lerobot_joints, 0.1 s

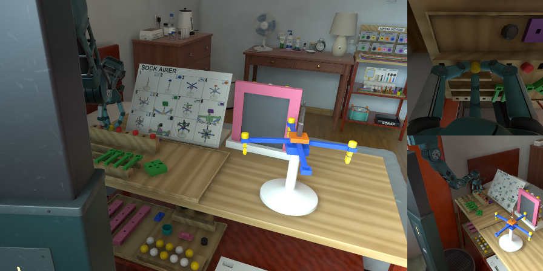R joints -5 24 71 25 -64 140, 566 83 866, 0 0 -100, -76 -65 0, 23, tips 0 -20 153, 18 10 153, -16 9 153. Torso joints 771. Base. Camera -529 -294 1340, 91 1 -42, 3 -100 3
{"j1.pos": -4.9, "j2.pos": 23.9, "j3.pos": 71.4, "j4.pos": 24.7, "j5.pos": -63.5, "j6.pos": 139.5, "grip.pos": 16, "thumb_x.pos": 0.0, "thumb_y.pos": -19.8, "thumb_z.pos": 152.9, "index_x.pos": 18.1, "index_y.pos": 10.4, "index_z.pos": 152.9, "middle_x.pos": -16.5, "middle_y.pos": 9.5, "middle_z.pos": 152.9, "t1.pos": 770.7, "forward.pos": 0.0, "left.pos": 0.0, "turn_left.pos": 0.0}

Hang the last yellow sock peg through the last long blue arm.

{"j1.pos": -4.8, "j2.pos": 23.9, "j3.pos": 70.1, "j4.pos": 25.1, "j5.pos": -62.2, "j6.pos": 138.8, "grip.pos": 11, "thumb_x.pos": 0.0, "thumb_y.pos": -15.8, "thumb_z.pos": 151.5, "index_x.pos": 13.7, "index_y.pos": 7.8, "index_z.pos": 151.0, "middle_x.pos": -13.0, "middle_y.pos": 7.5, "middle_z.pos": 150.9, "t1.pos": 770.8, "forward.pos": 0.1, "left.pos": 0.0, "turn_left.pos": 0.0}
